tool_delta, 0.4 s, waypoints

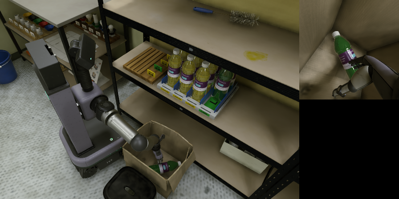R 55 1412 731, -16 94 30, 45 34 -82, 81, tips 13 -7 104, 18 86 105, 4 87 105, -10 86 103. Base. Camera 1521, 0 74 67, 100 0 0

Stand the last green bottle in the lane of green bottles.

R491563476490508528500t500500500i500500500m499499500r500500500 B500500500
